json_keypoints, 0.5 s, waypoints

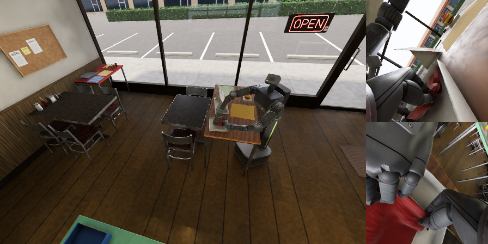R 646 -82 35, -6 -48 -87, 56 71 -43, 0, tips 13 28 105, 14 41 105, 2 41 106, -11 38 103, -23 40 92. L 549 -41 36, 10 -48 -87, 31 85 -43, 0, tips 11 -31 106, 14 -42 105, 4 -43 106, -11 -40 103, -23 -40 92. Base. Camera 1340 1243 1401, -15 -73 -67, -97 25 -6
{"right": {"points": [653.0, -23.7, 139.4, 640.3, -88.7, 38.9, 651.6, -74.4, 30.2], "thumb": [12.6, 28.2, 105.5], "index": [14.3, 41.2, 104.9], "middle": [2.4, 40.7, 106.3], "ring": [-10.8, 38.0, 102.6], "little": [-23.4, 39.7, 91.7]}, "left": {"points": [536.8, 16.3, 140.7, 552.1, -32.5, 31.6, 545.9, -49.4, 40.2], "thumb": [10.7, -30.7, 105.6], "index": [14.2, -42.5, 105.3], "middle": [4.0, -42.6, 106.3], "ring": [-10.9, -40.1, 102.9], "little": [-22.7, -39.7, 92.1]}, "base": [0.0, 0.0, 0.000]}

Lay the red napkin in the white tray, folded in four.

{"right": {"points": [659.4, -7.6, 128.1, 641.2, -80.3, 32.0, 665.1, -50.2, 14.0], "thumb": [12.8, 20.8, 104.7], "index": [17.9, 57.8, 105.7], "middle": [3.7, 56.3, 105.4], "ring": [-10.9, 53.9, 102.4], "little": [-23.9, 56.9, 92.2]}, "left": {"points": [543.8, 32.8, 129.0, 562.7, -5.9, 14.8, 549.0, -43.0, 33.5], "thumb": [12.5, -20.7, 104.4], "index": [17.9, -58.6, 105.2], "middle": [3.4, -57.1, 105.5], "ring": [-11.0, -54.1, 102.5], "little": [-24.1, -56.5, 92.3]}, "base": [0.0, 0.1, 0.000]}
